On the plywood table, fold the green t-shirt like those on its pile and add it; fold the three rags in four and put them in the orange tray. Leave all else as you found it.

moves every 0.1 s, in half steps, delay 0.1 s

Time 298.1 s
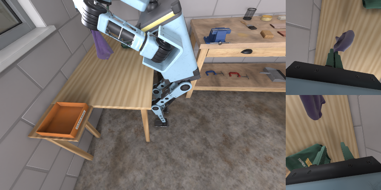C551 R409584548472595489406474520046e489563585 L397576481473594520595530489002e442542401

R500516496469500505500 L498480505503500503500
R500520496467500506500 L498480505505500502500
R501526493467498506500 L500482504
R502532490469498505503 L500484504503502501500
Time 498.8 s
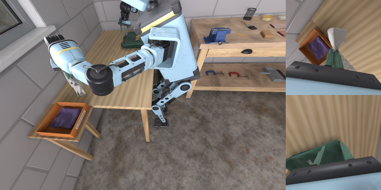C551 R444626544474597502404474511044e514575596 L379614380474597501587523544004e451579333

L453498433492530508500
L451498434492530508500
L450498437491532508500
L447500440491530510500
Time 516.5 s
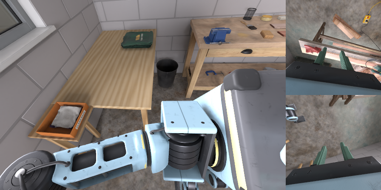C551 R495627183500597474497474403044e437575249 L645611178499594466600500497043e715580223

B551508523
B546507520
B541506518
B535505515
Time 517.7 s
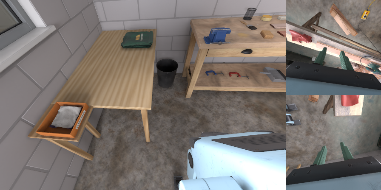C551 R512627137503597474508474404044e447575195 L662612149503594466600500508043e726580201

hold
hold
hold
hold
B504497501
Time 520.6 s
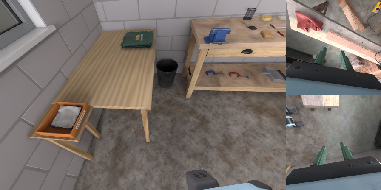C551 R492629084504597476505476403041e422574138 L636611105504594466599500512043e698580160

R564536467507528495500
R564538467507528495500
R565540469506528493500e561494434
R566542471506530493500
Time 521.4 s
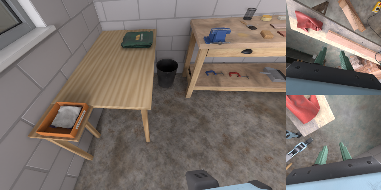C551 R520647072503599485463487408038e446573109 L636612105504594466599500512043e698580160

R566546482503520497500
R565548484504520498500
R563548485505520498500e569524468
R565550484505522498500
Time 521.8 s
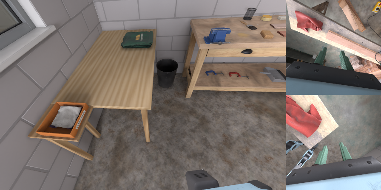C551 R534657068503599489448492415038e461579100 L636612105504594466599500512043e698580160

R563550485505522498500
R562550488504520498497
R555546491503518497500
R546538495503514497500
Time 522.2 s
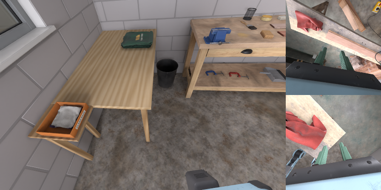C551 R548668065503600492435496424035e476586095 L636611105504594466599500512043e698580160

R533528496502510499500
R525520498502508499500
R513510499
R504504500
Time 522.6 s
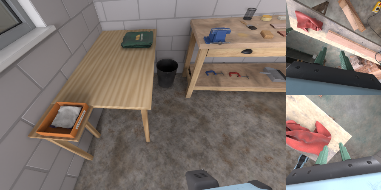C551 R555674065503600494430498429035e484591093 L636611105504594466599500512043e698580160

hold
hold
R505498498498492501500
R511500495498482501500
R516500493499474503500
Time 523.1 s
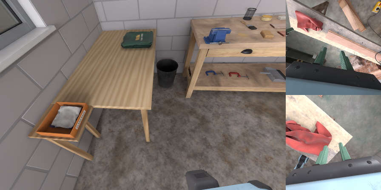C551 R556674064503600494431498427035e485592093 L636612105504594466599500512043e698580160

R520500491499468503500
R523500492499466503500
R523502492501466502500
R523502492501466502500
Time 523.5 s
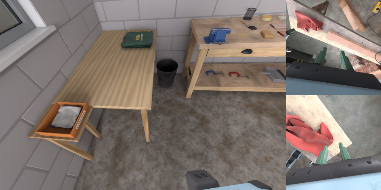C551 R560674063503600493449496414035e490592093 L636612105504594466599500512043e698580160

R523502492498464501500
R521504493498464501500
R519504494499466503500
R519504494499466503500
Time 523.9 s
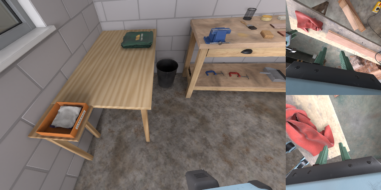C551 R564674061504600494474495404035e495594093 L636612105504594466599500512043e698580160

R520502491499466503500e527498501
R518504492499466503500
R519506494498466501500
R519512494500464500500
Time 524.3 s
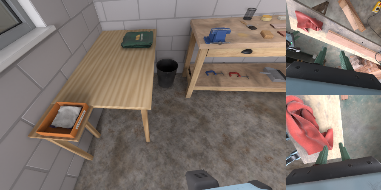C551 R569675059503600494499494400035e500594093 L636611105504594466599500512043e698580160

R519512494501464502500
R517516495499466503500
R517520495499466503500
R517522495499466503500
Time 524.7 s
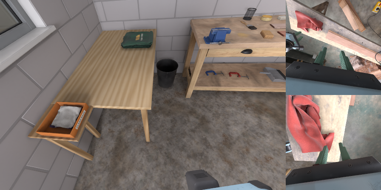C551 R573678058503600495525494403035e505597094 L636612105504594466599500512043e698580160

R517524495501466502500
R513522494501470502500
R512518497499474503500
R508514499498480501500
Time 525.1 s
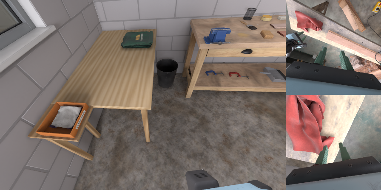C551 R576683057503600496548495413035e511601095 L636612105504594466599500512043e698580160

R506510499500486500500
hold
R502502499500498500500
hold
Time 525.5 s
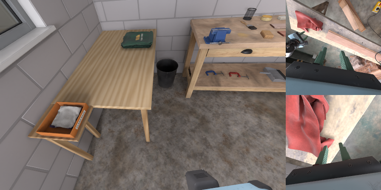C551 R578685057503600496558495419035e513603096 L636611105504594466599500512043e698580160

hold
R499506503503496503497
R501512506507490506500
R503518507510484507500
R502522505510482509500
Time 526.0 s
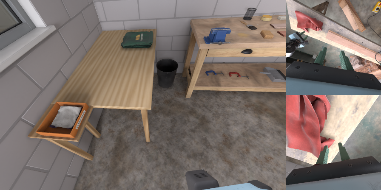C551 R578686057501600498561498421032e516604097 L636611105504594466599500512043e698580160

R502526504510482509500
R502528504510486507500
R499526503506492504500
R498522501
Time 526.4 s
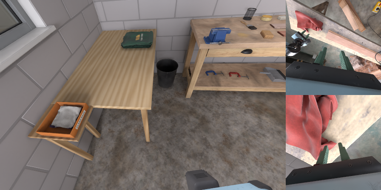C551 R578692058495600505570507429032e525609102 L636612105504594466599500512043e698580160

R499518498
R499512498
R500506500
hold
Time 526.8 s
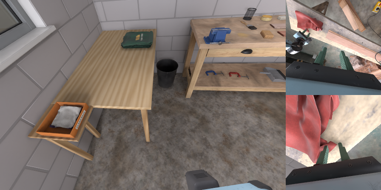C551 R578696058494600506571509430032e529612104 L636611105504594466599500512043e698580160

hold
R502504499
R502506499500500500496
R499506503
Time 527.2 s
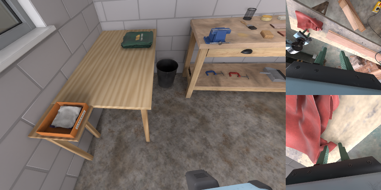C551 R578696058494600506571508430032e529612105 L636611105504594466599500512043e698580160

R497506503500500500493
R496506506
R496504506501500502496
R494504507
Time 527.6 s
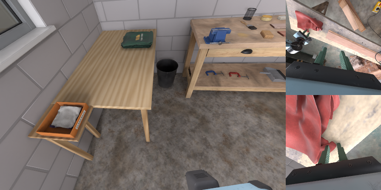C551 R578696059494600506571508430021e528612104 L636612105504594466599500512043e698580160

R495506504500500500496
R495504502500500500500
R496504502500500500496
R495506504
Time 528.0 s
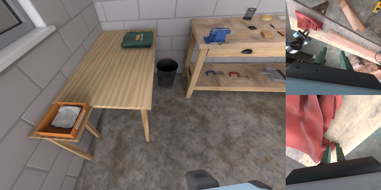C551 R577696059494600506571509430013e526612103 L636612105504594466599500512043e698580160

R495506504500500500493
R493506505500500500493
R492506506
hold
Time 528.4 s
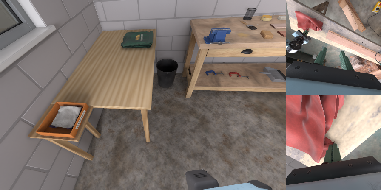C551 R576696060495600506571508430003e524611102 L636611105504594466599500512043e698580160

hold
R496506502
R496506502501500502495
hold
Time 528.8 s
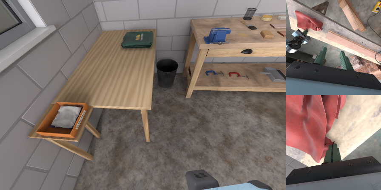C551 R576696061495600506571508430002e522611101 L636612105504594466599500512043e698580160

hold
R496494502
R496482502
R496468502
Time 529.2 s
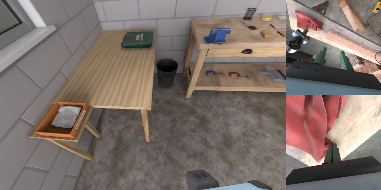C551 R575695061494600506571509430001e522611101 L636612105504594466599500512043e698580160

R500456504
R500452504497500499500
R499454507494500496500
R498454510493500494500
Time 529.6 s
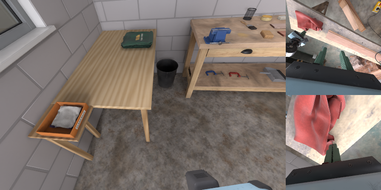C551 R575686062494600504571507430001e517605098 L636611105504594466599500512043e698580160

R498454510493500494500
R500454511494500496500
R501456513494500496500
R499462513494500496500
